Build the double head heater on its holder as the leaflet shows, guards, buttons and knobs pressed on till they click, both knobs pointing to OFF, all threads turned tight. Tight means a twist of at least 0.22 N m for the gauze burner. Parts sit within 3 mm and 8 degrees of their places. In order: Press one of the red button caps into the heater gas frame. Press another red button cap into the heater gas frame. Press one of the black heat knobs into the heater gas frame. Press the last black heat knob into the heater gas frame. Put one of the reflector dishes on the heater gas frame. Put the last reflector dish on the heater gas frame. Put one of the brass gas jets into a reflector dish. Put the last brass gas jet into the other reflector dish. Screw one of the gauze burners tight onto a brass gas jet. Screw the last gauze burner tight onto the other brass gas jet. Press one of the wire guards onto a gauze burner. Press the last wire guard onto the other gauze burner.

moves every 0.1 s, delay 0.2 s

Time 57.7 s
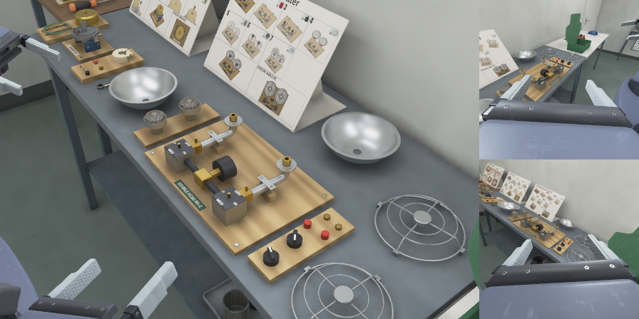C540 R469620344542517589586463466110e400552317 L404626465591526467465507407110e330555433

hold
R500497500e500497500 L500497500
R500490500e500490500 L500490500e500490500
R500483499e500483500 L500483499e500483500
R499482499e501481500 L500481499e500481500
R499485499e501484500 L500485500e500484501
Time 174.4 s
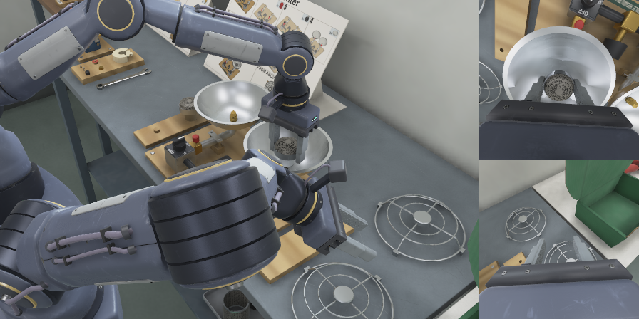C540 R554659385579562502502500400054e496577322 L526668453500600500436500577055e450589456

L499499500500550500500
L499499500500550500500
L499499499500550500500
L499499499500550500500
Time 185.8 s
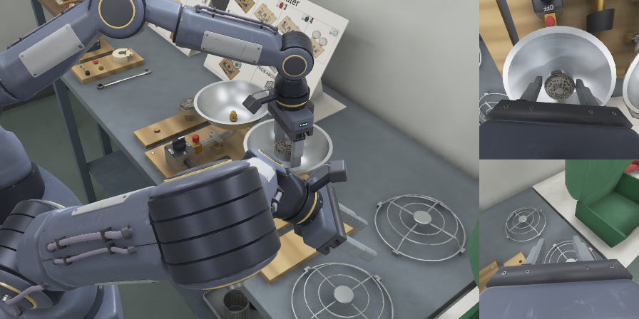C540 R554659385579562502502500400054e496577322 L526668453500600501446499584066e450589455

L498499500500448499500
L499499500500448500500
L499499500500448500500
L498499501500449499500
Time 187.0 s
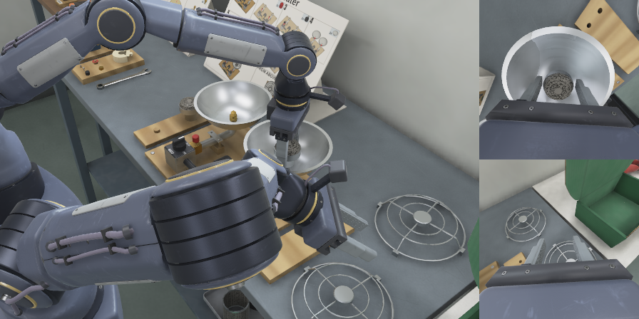C540 R554659385579562502502500400054e496577322 L526668453500600501473501404066e451587445

L498499500500500500483
hold
hold
hold
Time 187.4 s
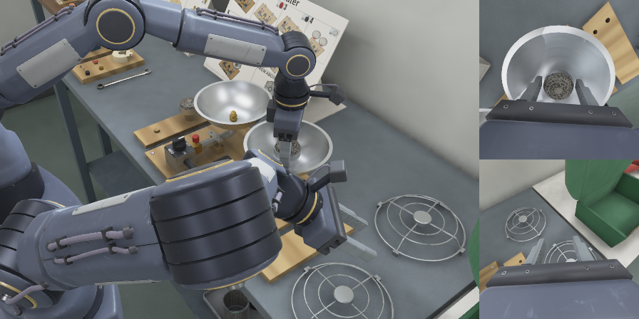C540 R554659385579562502502500400054e496577322 L526668453500600500477500403065e451587445

hold
hold
L499499499500501500493
L499499499500501500504
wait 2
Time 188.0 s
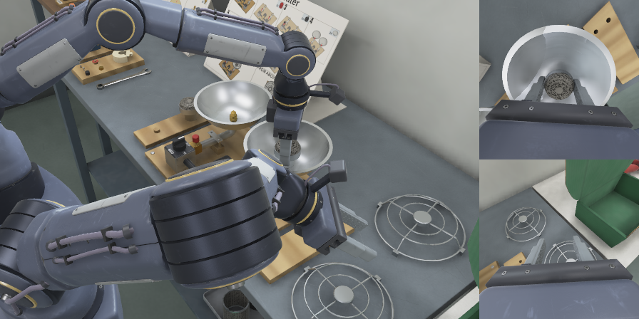C540 R554659385579562502502500400054e496577322 L526668453500600501477501403055e451587445

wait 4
L499499499500521500500
L499499499500542500500
L499499499500550500500
L499499499500551500500
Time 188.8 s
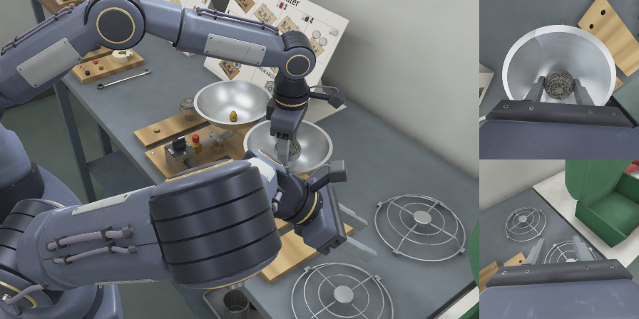C540 R554659385579562502502500400054e496577322 L526668453500600501449501414055e451587447

L499499499500550500500
L499499499500551500500
L499499499500551501500
L498499499500551501500
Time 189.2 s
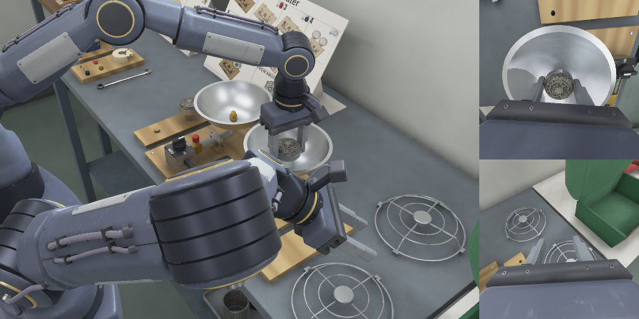C540 R554659385579562502502500400054e496577322 L526668453500600501404501473055e451587450

L498499499499550501500
L498499499499551501500
L498498499500552501500
L498498499500550501500
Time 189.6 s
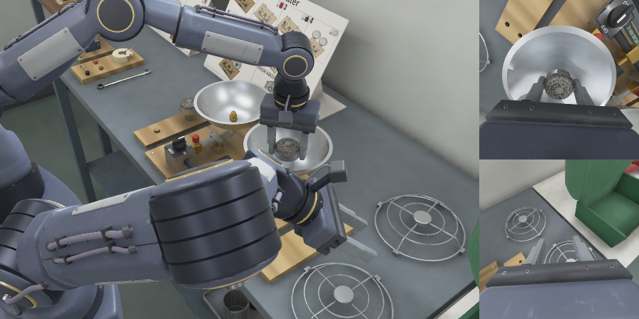C540 R554659385579562502502500400054e496577322 L526668453501600501412500548055e450588454

L498498499500550501500
L498498499500550501500
L498498499500550501500
L498498499500550501500e501509508
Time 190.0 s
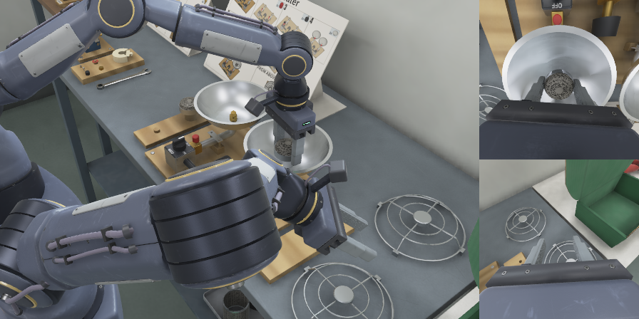C540 R554659385579562502502500400054e496577322 L526668453501600500469500595055e450589457

L498498499500550501500
L498498499500551500500
L498498499500550500500
L498498499500552500500
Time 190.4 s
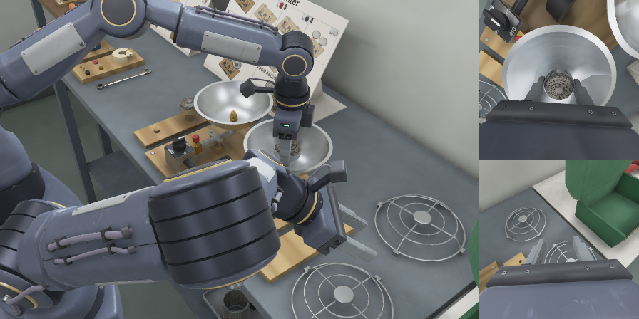C540 R554659385579562502502500400054e496577322 L526669453500600500542500591055e450591460

L498498499500551500500
L498498499500550500500
L498498499500551500500
L498498499500548500500
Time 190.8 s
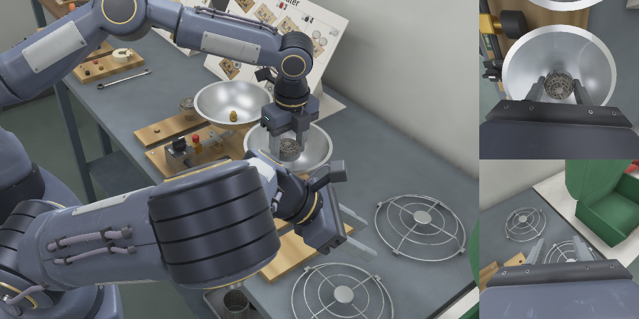C540 R554659385579562502502500400054e496577322 L526669453500600500593500537055e450593463

L498498500500530500500
hold
L498498500500504500500
hold
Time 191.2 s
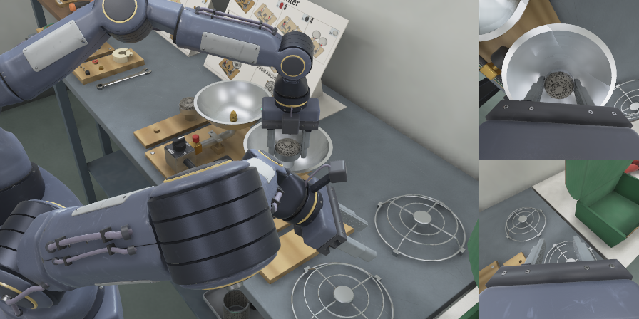C540 R554659385579562502502500400054e496577322 L526668453500600500600500494055e450594464

hold
hold
hold
L498497500
hold
hold
L498497500500502500513
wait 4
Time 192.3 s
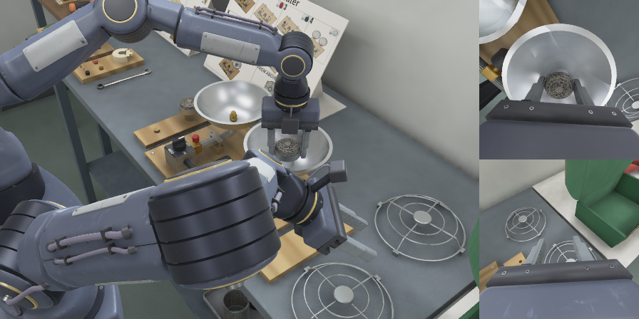C540 R554659385579562502502500400054e496577322 L526668453500600500600500492055e450594464

hold
hold
hold
hold
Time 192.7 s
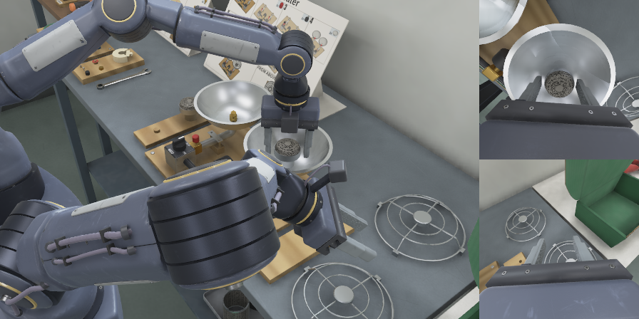C540 R554659385579562502502500400054e496577322 L526668453500600500600500491068e450594464

hold
hold
L499500500
L499501500
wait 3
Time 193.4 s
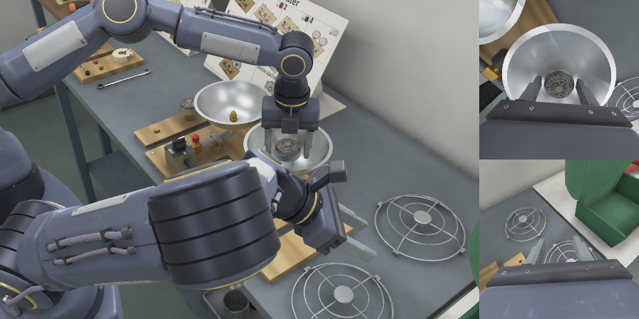C540 R554659385579562502502500400054e496577322 L526668453500600500600500491068e450594464

L498489501
L498478501
L497467501500499500500
L494461504500498500506
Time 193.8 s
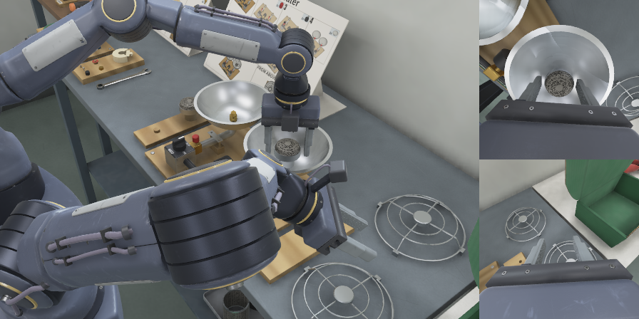C540 R554659385579562502502500400054e496577322 L526664453500600500600500491068e449592463

L485462515500495500500
L475468526500492500500e477477522
L469478534500489500500
L466485537499487500500
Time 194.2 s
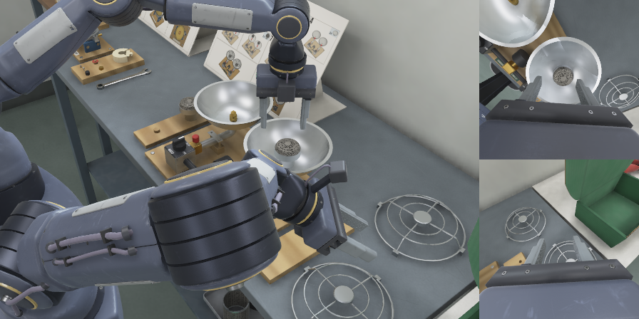C540 R554659385579562502502500400054e496577322 L520649459500600501600500499071e442583468

L466491537499487500500
L465494538500486500500
L465497537500486501500
L465499538500487500500
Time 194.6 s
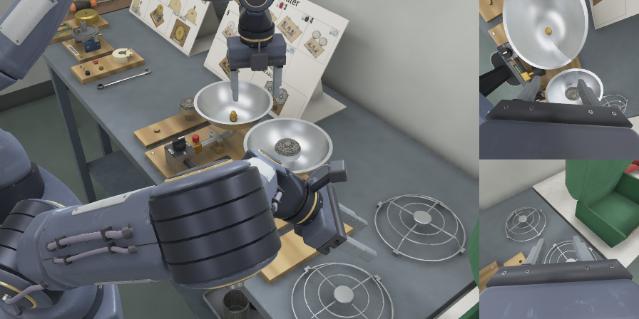C540 R554659385579562502502500400054e496577322 L506644476500600500598500519074e428574479

L465503538500487500500
L465505537500486500500
L465508538500486500500
L466511536500487500500
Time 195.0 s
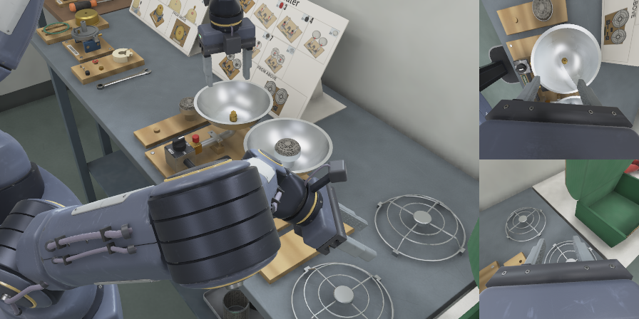C540 R554659385579562502502500400054e496577322 L491645493500600500592500539074e415569485

L466516536500486501500
L468521534500486501500
L472528531500486500500
L476534526500487500500
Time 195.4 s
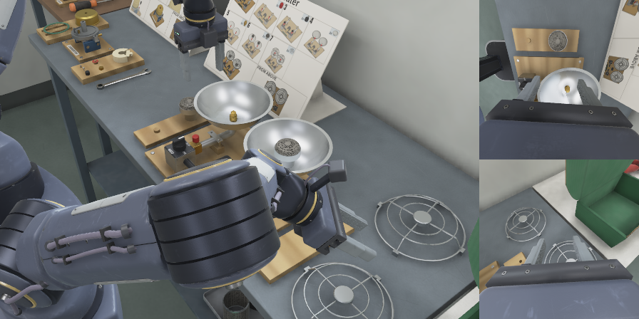C540 R554659385579562502502500400054e496577322 L477653508500600500582500557074e405568490

L482538518500490500500
L488539512500492500500
L494532506500495500500
L497523502e504512508
